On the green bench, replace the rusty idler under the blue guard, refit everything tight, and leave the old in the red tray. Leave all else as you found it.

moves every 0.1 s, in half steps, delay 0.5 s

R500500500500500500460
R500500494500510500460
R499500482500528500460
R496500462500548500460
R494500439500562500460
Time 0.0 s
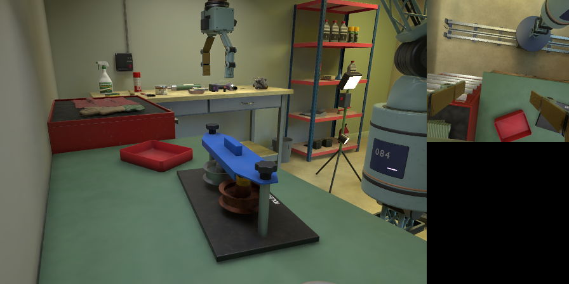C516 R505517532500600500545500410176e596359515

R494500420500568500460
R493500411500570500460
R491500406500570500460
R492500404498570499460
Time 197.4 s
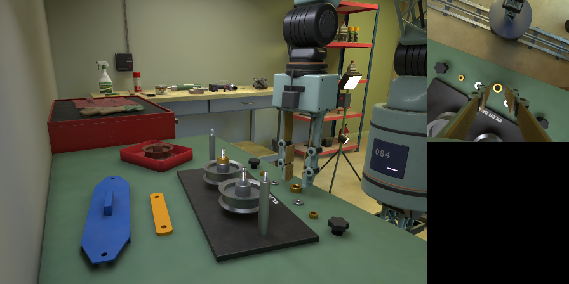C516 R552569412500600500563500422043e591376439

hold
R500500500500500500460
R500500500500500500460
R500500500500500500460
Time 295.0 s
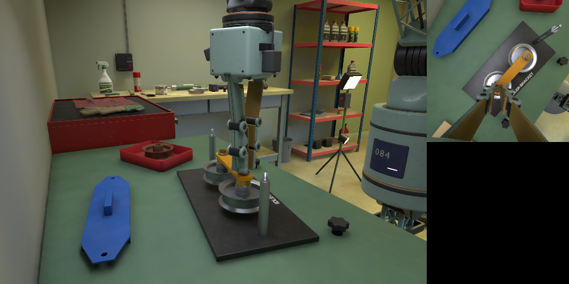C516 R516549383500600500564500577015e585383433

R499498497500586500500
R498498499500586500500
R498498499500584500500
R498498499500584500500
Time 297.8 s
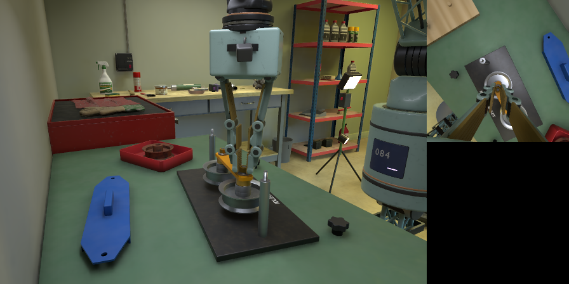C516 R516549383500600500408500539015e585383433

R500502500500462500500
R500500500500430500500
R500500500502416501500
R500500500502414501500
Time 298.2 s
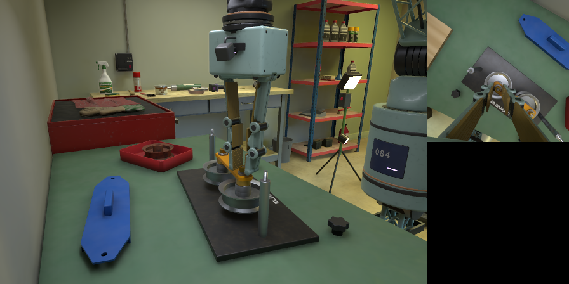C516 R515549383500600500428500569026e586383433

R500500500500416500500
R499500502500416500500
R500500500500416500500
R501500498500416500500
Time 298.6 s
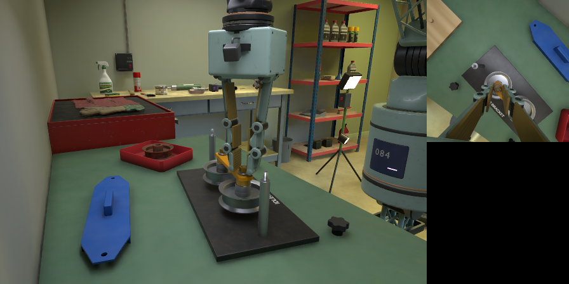C516 R515549383500600500413500549026e585383433

R500500500500416500500
R499500502500416500500
R500500500500414500500
R500500500500414500500
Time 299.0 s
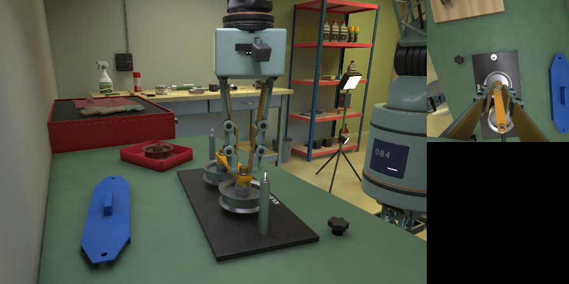C516 R515549383500600500401500489026e586383433

R500500500500416500500
R500500500500416500500
R500500500500416500500
R500500500500416500500
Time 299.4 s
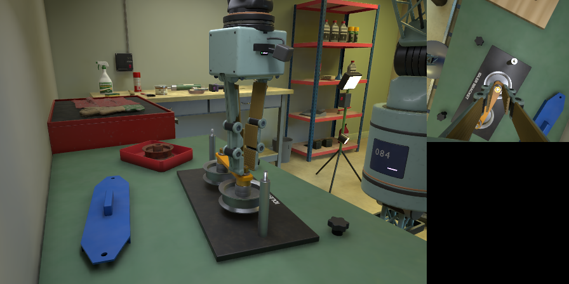C516 R515549383500600500421500439026e586383433

R500500500500416500500
R500500500502414501500
R500500500502414501500
R500500500500414500500
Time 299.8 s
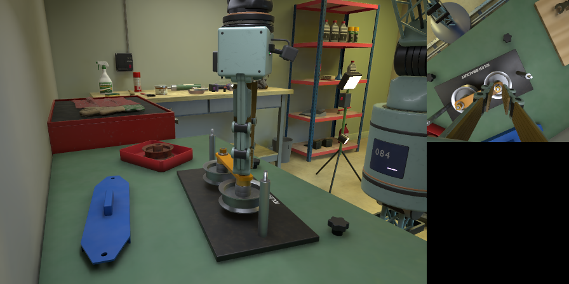C516 R515549383500600500478500402026e586383433

R500500500500416500500
R500500500500416500500
R501500498500416500500
R500500500500416500500
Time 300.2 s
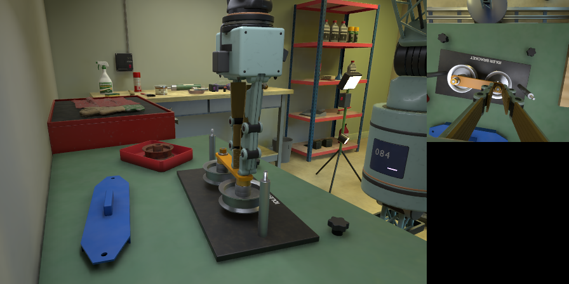C516 R515549383500600500531500405026e585383433

R500500500500416500500
R500498500500414500500
R500500500500416500500
R500500500500416500500
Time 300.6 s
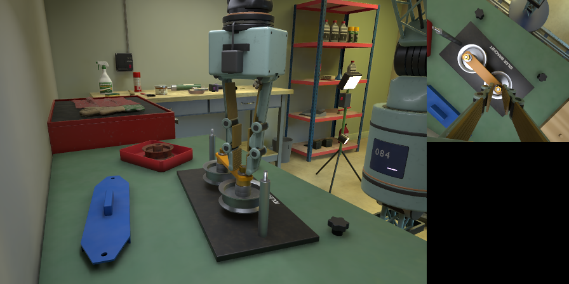C516 R515549383500600500585500448026e586383433

R500500500500416500500
R500500500500414500500
R502500501500416500500
R500500500500416500500
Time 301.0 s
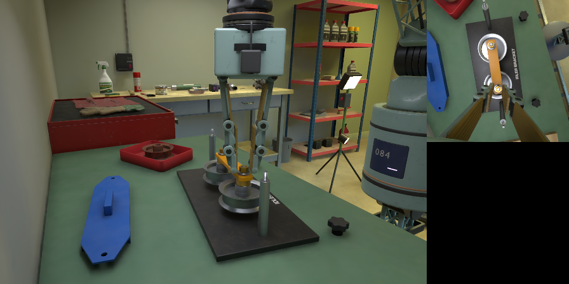C516 R515549383500600500600500507026e585383433

R500500500500416500500
R500500500500428500500
R500500500500460500500
hold
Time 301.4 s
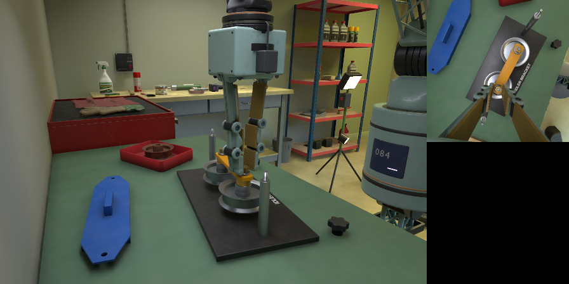C516 R515549383500600500582500558026e585383433

hold
R500500500500500500474
hold
hold
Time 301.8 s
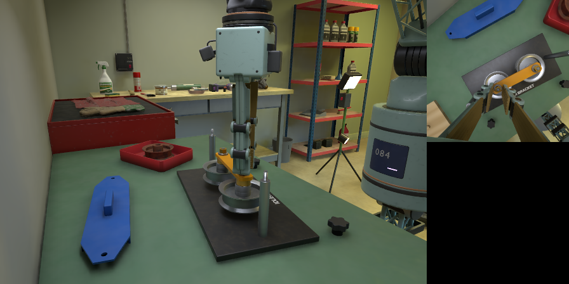C516 R516549383500600500529500596026e585383433

hold
hold
hold
R500500500500504500500
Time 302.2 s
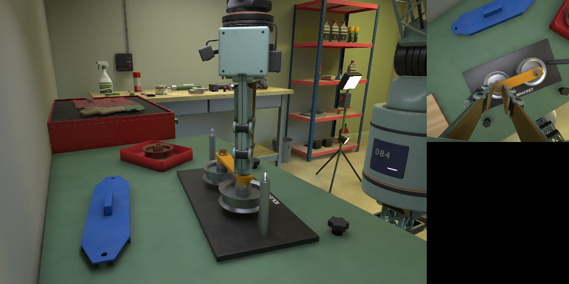C516 R515549383500600500523500597026e585383433

R500500500500530500500
R500500500500562500500
R500500500500580500500
R500500500500584500500
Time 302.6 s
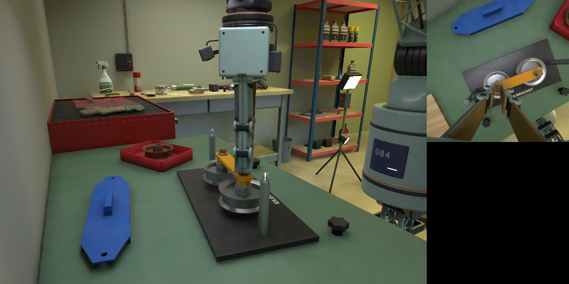C516 R516549383500600500523500597015e585383433

R500500500500582500500
R500500500500582500500
R499500497500582500500
R499500497500584500500
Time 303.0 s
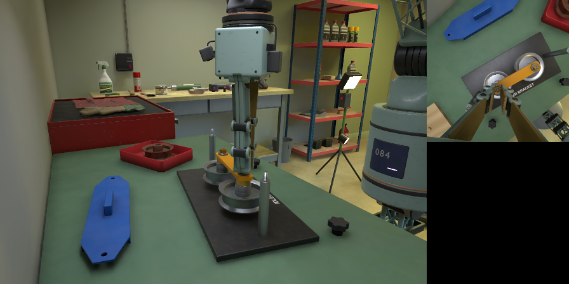C516 R516549383500600500544500590015e585383433

R498500499500584500500
R498500499500584500500
R498500499500584500500
R499500497500584500500
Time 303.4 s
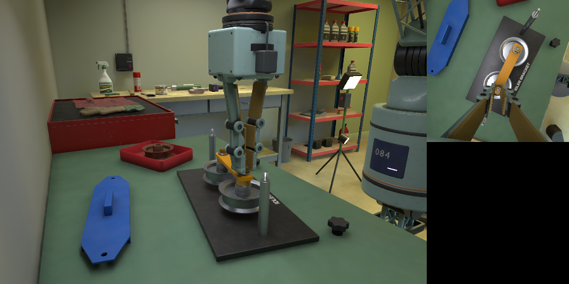C516 R516549383500600500587500549015e585383433

R499500497500584500500
R498500499500584500500
R498500499500582500500
R498500499500582500500
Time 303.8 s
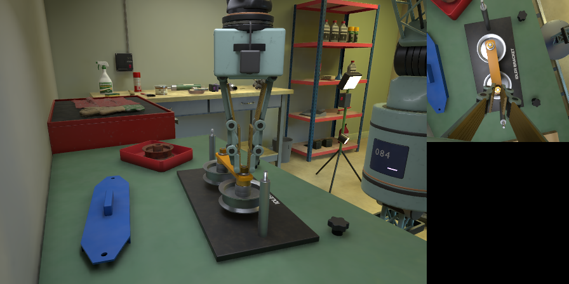C516 R516549383500600500600500498015e585383433

R498500499500582500500
R498500499500582500500
R498500499500584500500
R498500499500584500500
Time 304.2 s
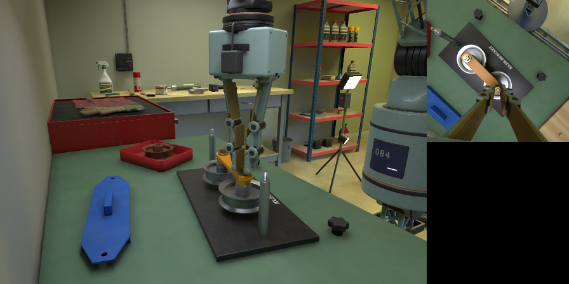C516 R516549383500600500576500435015e585383433

R498500499500586500500
R498500499500586500500
R498500499500584500500
R498500499500582500500
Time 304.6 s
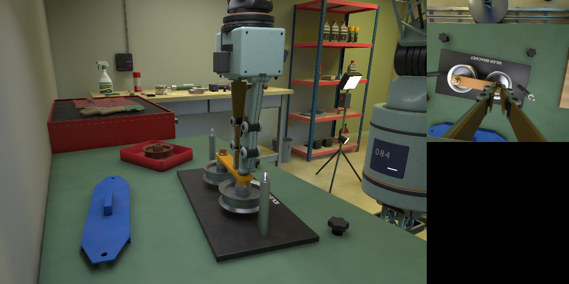C516 R516549383500600500525500403015e585383433

R498500499500584500500
R498500499500584500500
R498500499500584500500
R498500499500584500500
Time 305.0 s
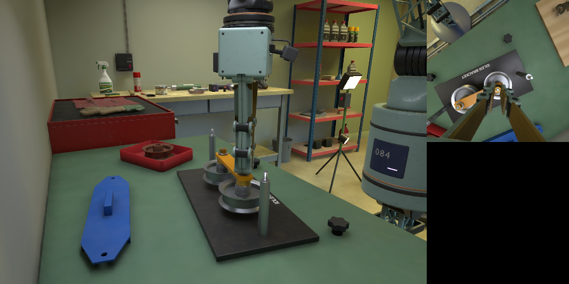C516 R516549383500600500464500407015e586383433

R498500499500586500500
R498500499500588500500
R498500499500586500500
R498500499500584500500
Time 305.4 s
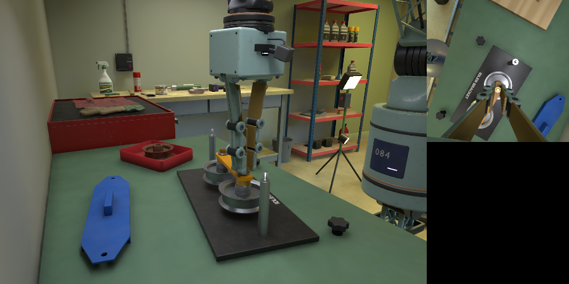C516 R516549383500600500418500443015e586383433

R500500500500558500500
R500500500500528500500
hold
hold
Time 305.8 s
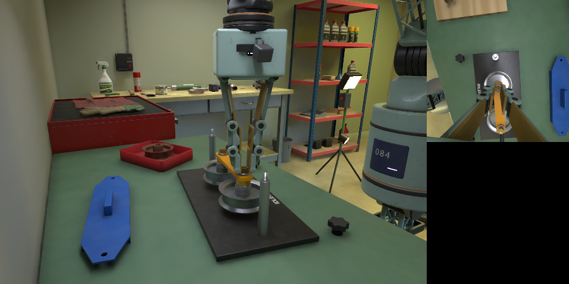C516 R516549383500600500400500501015e585383433

R500500500500504500510
hold
hold
hold
